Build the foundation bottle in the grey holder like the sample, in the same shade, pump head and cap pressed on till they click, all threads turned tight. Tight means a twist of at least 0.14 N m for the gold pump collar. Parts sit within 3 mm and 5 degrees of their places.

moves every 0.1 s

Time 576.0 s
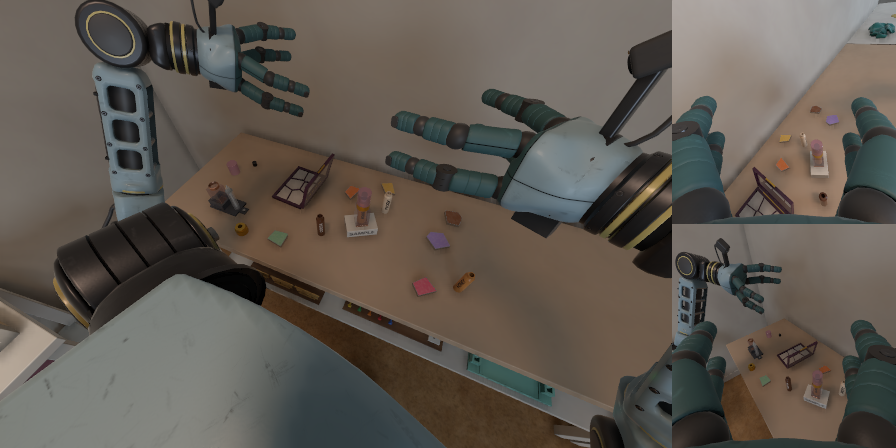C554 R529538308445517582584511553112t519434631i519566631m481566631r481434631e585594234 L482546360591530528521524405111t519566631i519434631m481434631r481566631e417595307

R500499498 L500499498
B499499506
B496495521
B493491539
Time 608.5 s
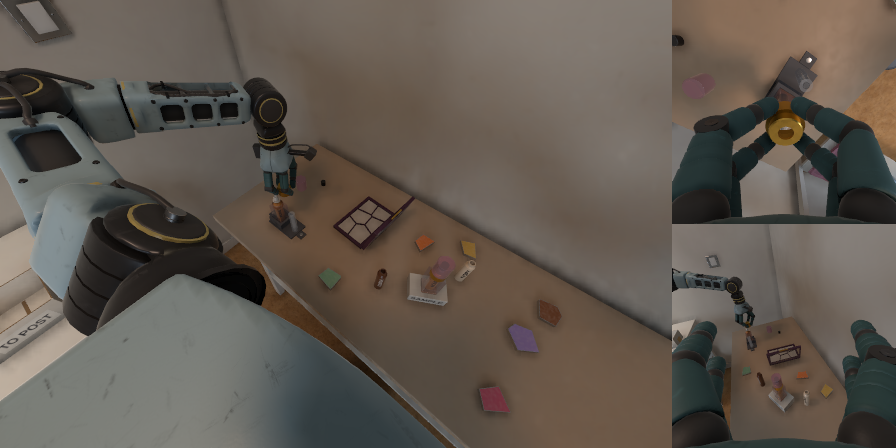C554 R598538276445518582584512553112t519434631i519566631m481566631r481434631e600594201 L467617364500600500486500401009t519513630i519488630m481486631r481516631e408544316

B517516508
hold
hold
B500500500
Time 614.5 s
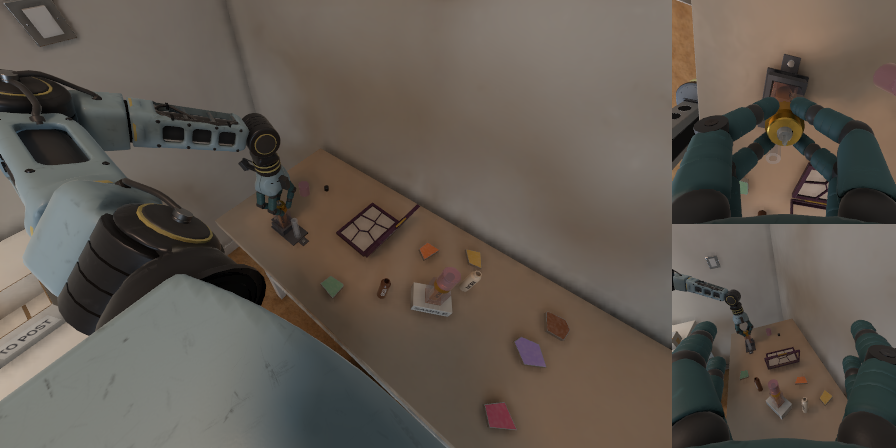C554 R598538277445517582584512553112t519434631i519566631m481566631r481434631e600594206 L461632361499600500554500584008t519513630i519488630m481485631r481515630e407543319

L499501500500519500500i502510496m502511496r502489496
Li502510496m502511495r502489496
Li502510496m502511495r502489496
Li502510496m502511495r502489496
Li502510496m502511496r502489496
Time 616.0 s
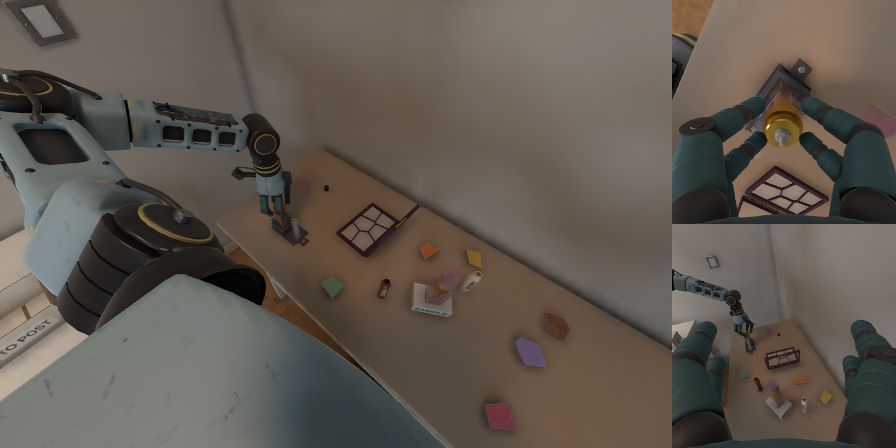C554 R598538277445517582584512553112t519434631i519566631m481566631r481434631e600594205 L461632361500600500499500600029t519522631i519477631m481476631r481523631e407543319

L500499499500433500500i500501500m500502500r500499500
L500500499500432500500
L500500499500432500500
L500500498501432500500
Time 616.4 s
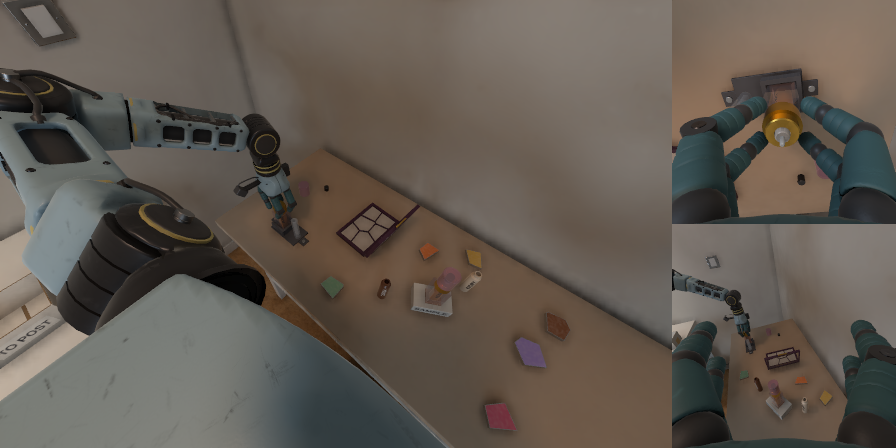C554 R598538277445517582584512553112t519434631i519566631m481566631r481434631e600594205 L461632361500600500429500570028t519522631i519478631m481478631r481522631e407543319

L500499498501433500500
L500499499501433500500e500504500
L500499499500433500500
L500499499500433500500
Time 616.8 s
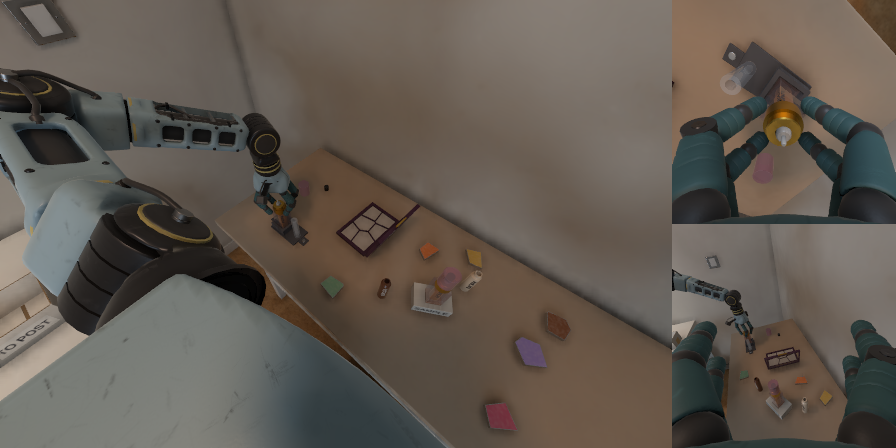C554 R598538277445517582584512553112t519434631i519566631m481566631r481434631e600594205 L461632361499600500400499501028t519522631i519478631m481478631r481522631e407543319

L500499499500432500500
L500499499501432500500
L500499499501432500500
L500500499501433499500
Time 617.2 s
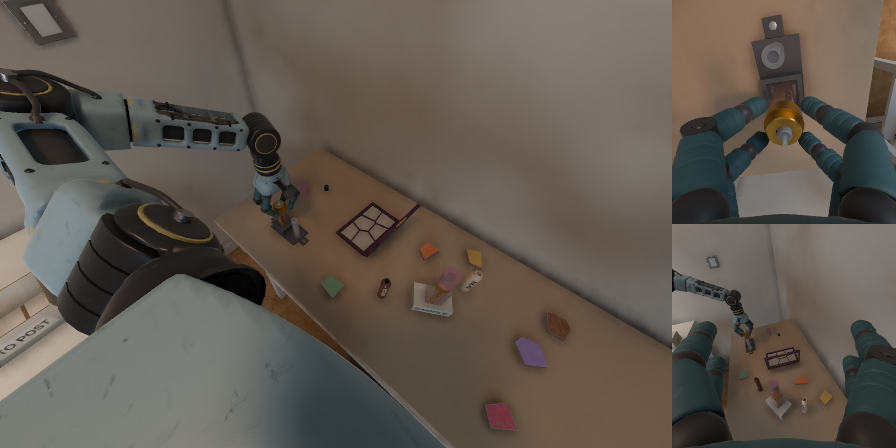C554 R598538277445517582584512553112t519434631i519566631m481566631r481434631e600594205 L461631361499600500429499430028t519522631i519478631m481478631r481522631e407543319

L500500499500433499500
L500500499500433499500
L500499499500432500500
L500499499500432500500
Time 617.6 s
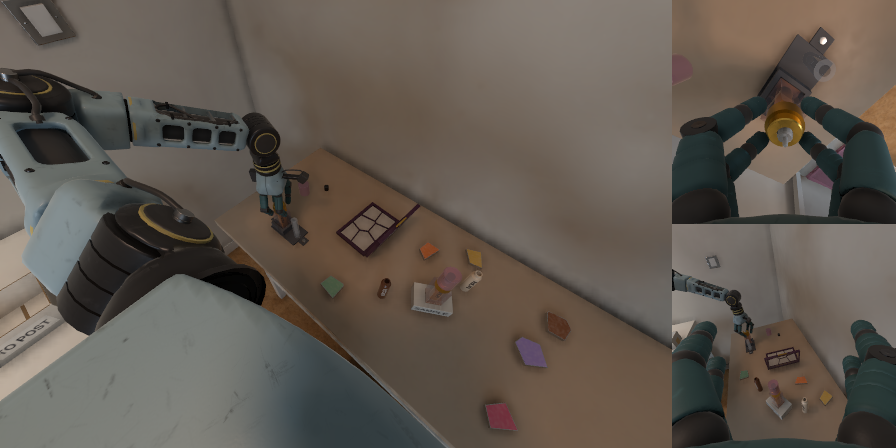C554 R598538277445517582584512553112t519434631i519566631m481566631r481434631e600594205 L461632361500600500498500400028t519522631i519478631m481478631r481522631e407543319

L500499499501433500500
L500499499501433500500
L500499499501436500500
L500499499500442500500
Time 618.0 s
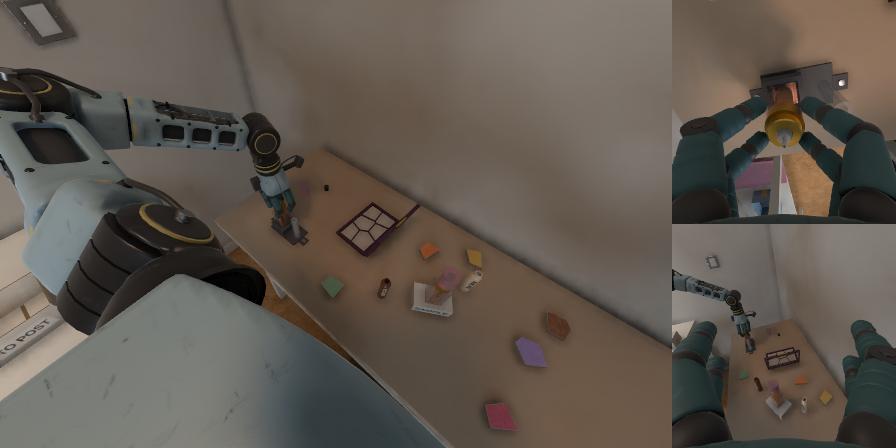C554 R598538277445517582584512553112t519434631i519566631m481566631r481434631e600594205 L461632361500600500560500420028t519522631i519478631m481478631r481522631e407543319

L500499499500456500500
L500499499500474500500
hold
hold
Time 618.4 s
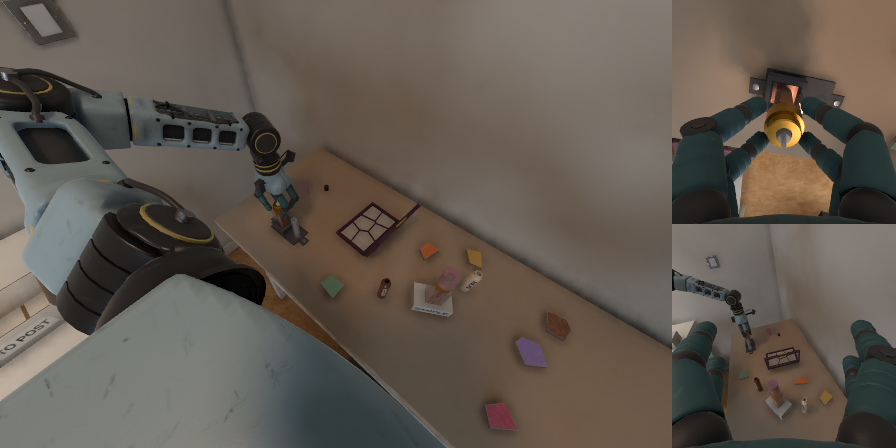C554 R598538277445517582584512553112t519434631i519566631m481566631r481434631e600594205 L461631361500600500586500449028t519522631i519478631m481478631r481522631e407543319

hold
hold
Lt500495500i500505500m500505500r500495500
hold
L500500499500501500500t500495500m500505500r500495500
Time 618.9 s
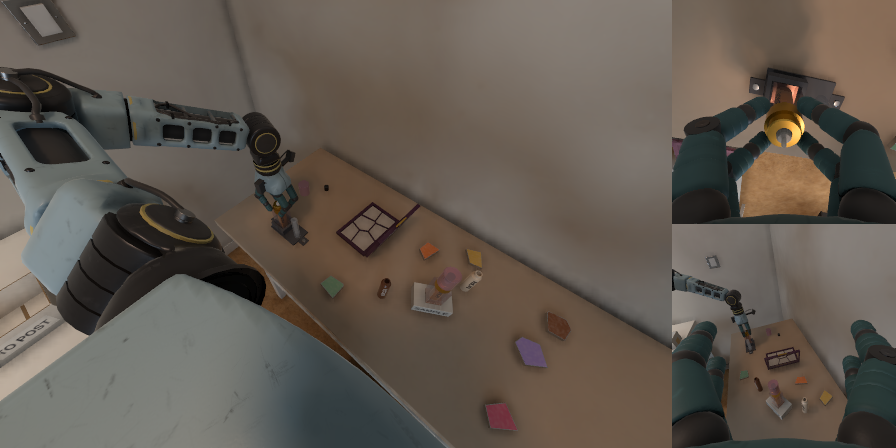C554 R598538277445517582584512553112t519434631i519566631m481566631r481434631e600594205 L461631361500600500586500450020t519518631i519481631m481481631r481519631e407543319

L500500499500502500500t500495500i500505500m500505500r500495500
Lt500495500i500505500m500505500r500497500
L500499499500503500500t500495500i500505500m500500499r500500499
L500499499500505500500t500499499i500501499m500502499r500498499
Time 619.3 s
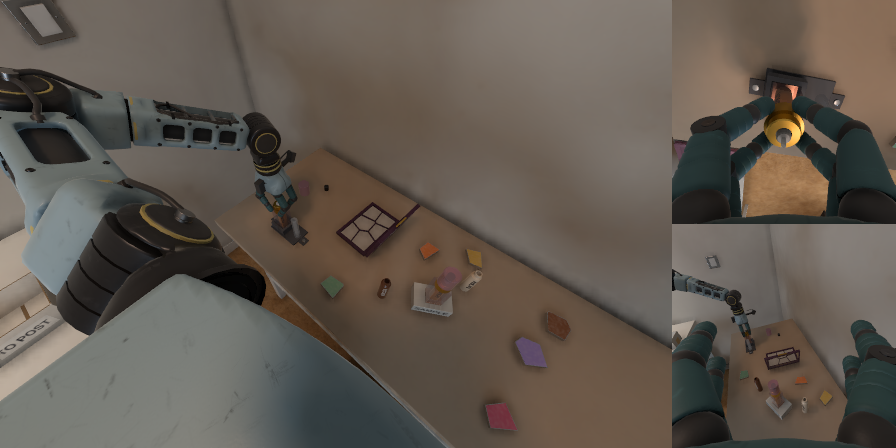C554 R598538277445517582584512553112t519434631i519566631m481566631r481434631e600594205 L461632361500600500585500448014t519514632i519484631m481483632r481517632e407543319

L500499499500509500500t500496498i500505498m500507497r500492497
L499499499500520500500t499494497i500509496m500512496r500488496
L499499499500533500500
L499499499500548500500m500510497
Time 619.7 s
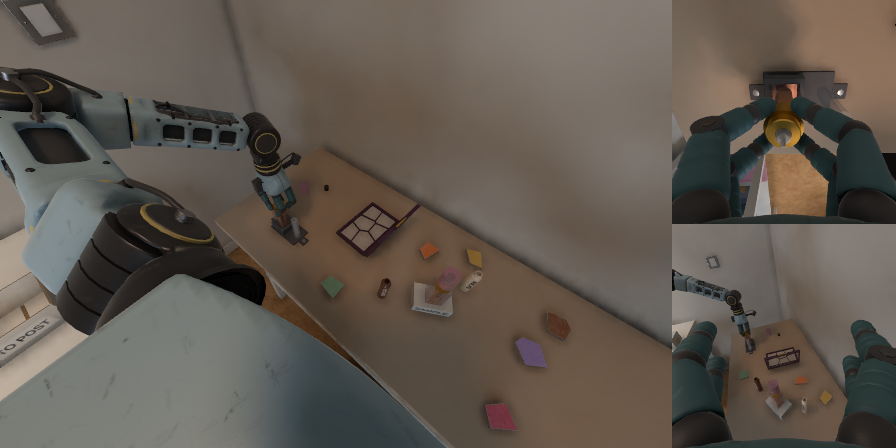C554 R598538277445517582584512553112t519434631i519566631m481566631r481434631e600594205 L461632361500600500569500427011t519513630i519485630m481485631r481515631e407543319

L500499498500558500500e498504499
L500499498500564500500t500494498i500510496m500511496r500489496
L500499499500566500500i500511496m500512496r500488496
L499500499500567500500t500493498i500512496m500513495r500487496
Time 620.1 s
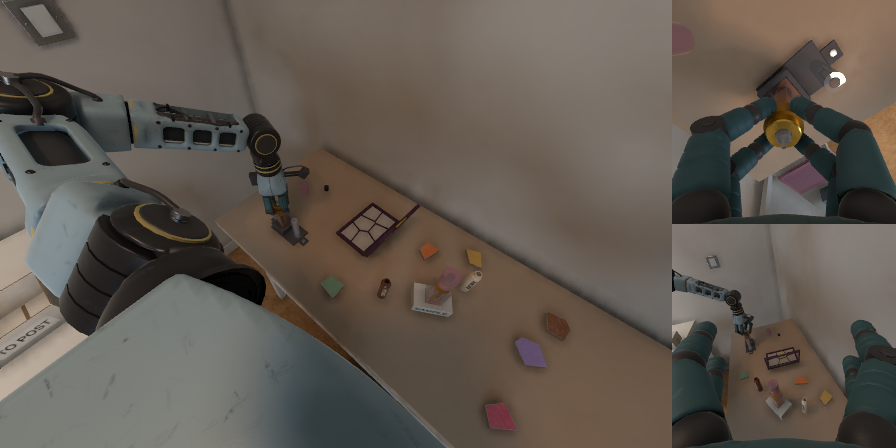C554 R598538277445517582584512553112t519434631i519566631m481566631r481434631e600594205 L461632361499600500504500400010t519512630i519486630m481485631r481515631e407544319

L499500499500567500500r500487495
L499499499500567500500t499493497
L499499499500567500500
L499499499500567500500
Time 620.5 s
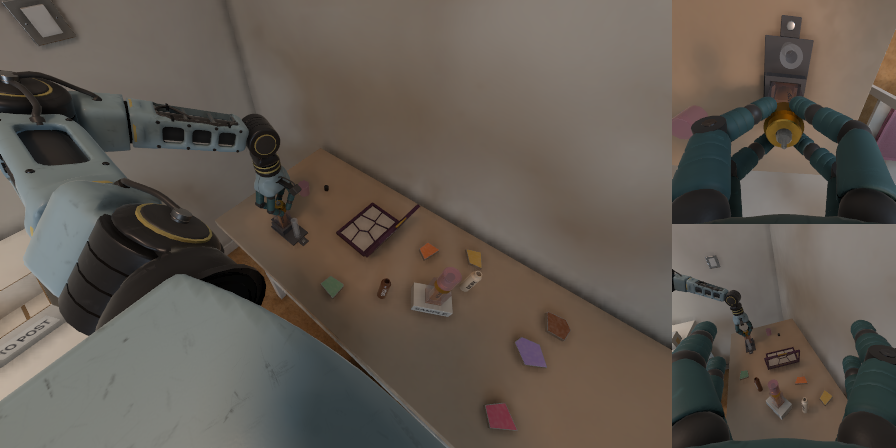C554 R598538277445517582584512553112t519434631i519566631m481566631r481434631e600594205 L461632361500600500433500426010t519512630i519486630m481486631r481515631e407543319

L499499499500567500500
L500499499500567500500
L500499499500567500500
L500499500500567501500
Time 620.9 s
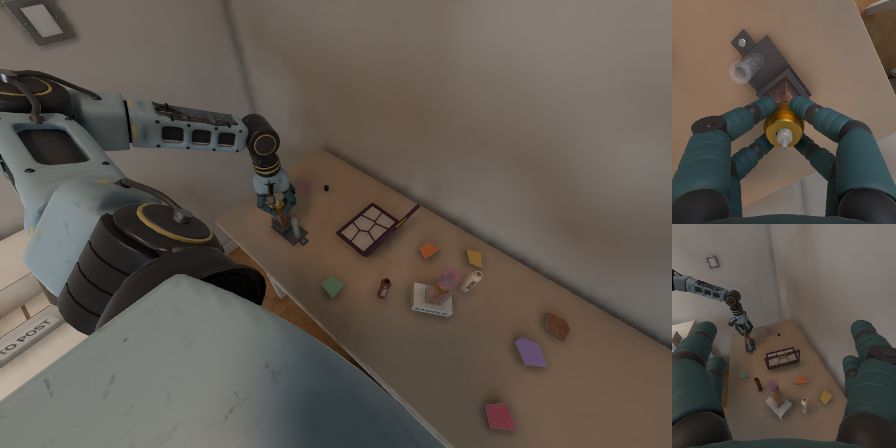C554 R598538277445517582584512553112t519434631i519566631m481566631r481434631e600594205 L461632361500600500401500484010t519512630i519486630m481486631r481515631e407543319

L500500500500567501500
L500500500500567500500
L499500499500567500500
L499499499500568500500
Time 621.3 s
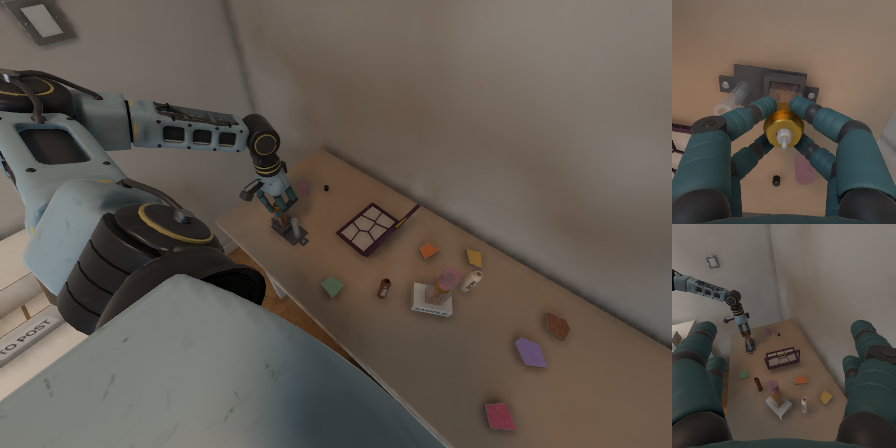C554 R598538277445517582584512553112t519434631i519566631m481566631r481434631e600594205 L461632361500600500418500557010t519512630i519486630m481486631r481515631e407543319

L499499499500568500500
L500499500500567500500
L500499500500567500500
L500499499500567500500
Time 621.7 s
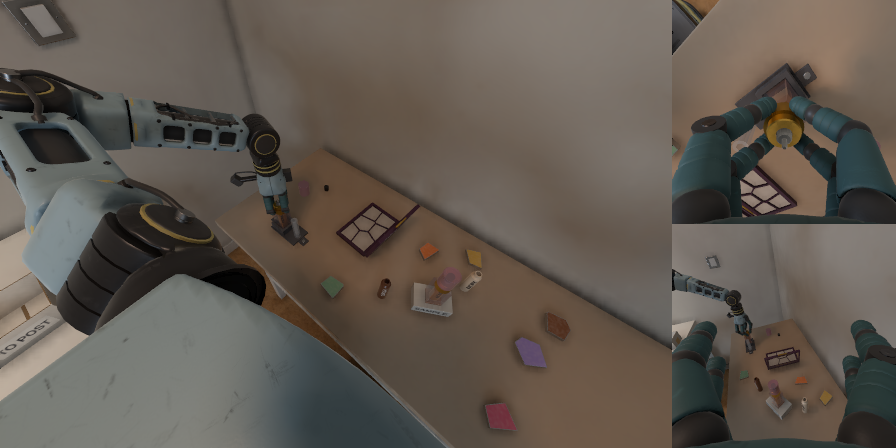C554 R598538277445517582584512553112t519434631i519566631m481566631r481434631e600594205 L461632361500600500491500600010t519512630i519486630m481486631r481515631e407543319

L500499499500566500500
L500499499501561500500
L500499499501552500500
L500499499501535500500
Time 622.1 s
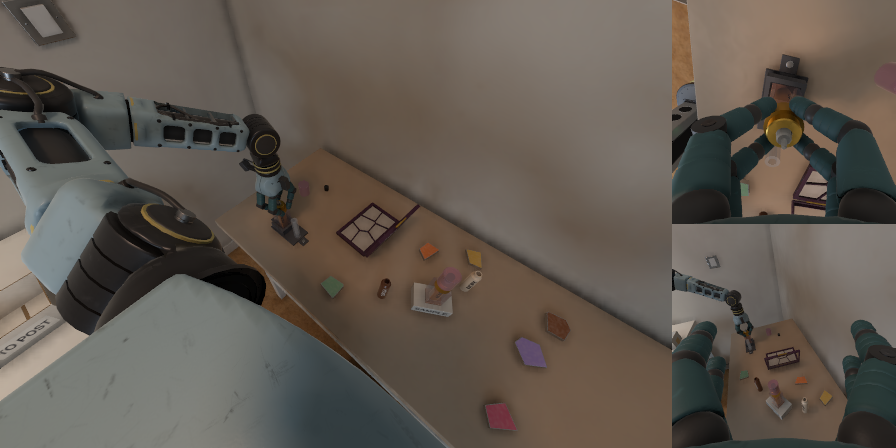C554 R598538277445517582584512553112t519434631i519566631m481566631r481434631e600594205 L461633361500600500555500584010t519512630i519486631m481486631r481515631e407543319

hold
L500499499500507500500
hold
hold
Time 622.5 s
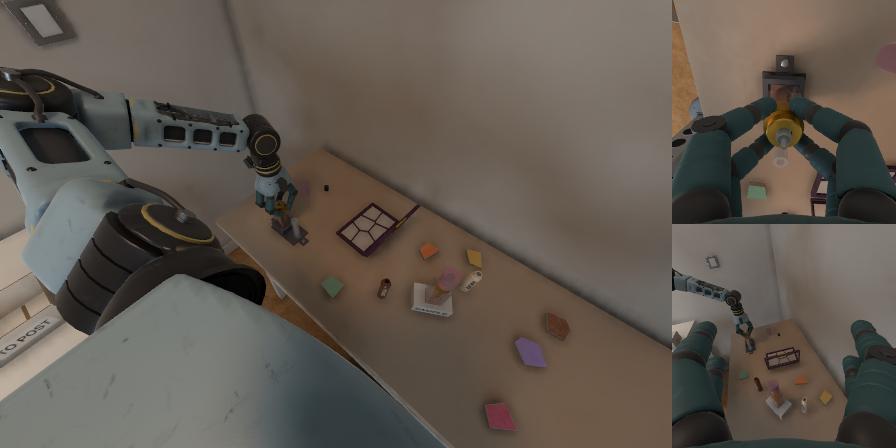C554 R598538277445517582584512553112t519434631i519566631m481566631r481434631e600594205 L461633361500600500563500577010t519512630i519486631m481486631r481515631e407543319

hold
Lt499497499i500506498m500506498r500494498
L500499499500499500500t500499500i500499500m500501500r500501500
L500499499500497500500t500502500i500498500m500498500r500502500
L500499499500492500500t500504500i500496500m500496500r500504500
L500499499501480500500t500508500i500494500m500493500r500506500
